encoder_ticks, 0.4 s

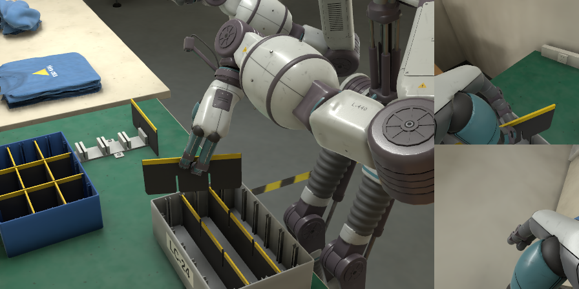R joints -16 8 42 140 47 -29 75, 439 -478 380, 91 42 6, 42 -91 -1, 119, tips 21 -14 152, 30 130 154, 6 130 155. L joints 73 42 -87 133 28 -115 152, 527 116 206, 33 -19 -93, -45 -89 3, 0, tips 23 -49 151, 31 -69 151, 6 -68 149. Torso joints 549. Camera 888 953 812, -38 -76 -53, -89 45 0
1864,2138,2523,3640,2582,1718,2907,119,21,-14,152,30,130,154,6,130,155,2876,2527,1059,3566,2366,740,3782,0,23,-49,151,31,-69,151,6,-68,149,549

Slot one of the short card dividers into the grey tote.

1865,2138,2524,3641,2581,1717,2908,119,21,-14,152,30,130,154,6,130,155,2930,2639,1011,3587,2461,735,3922,0,24,-58,148,31,-63,148,7,-63,147,549
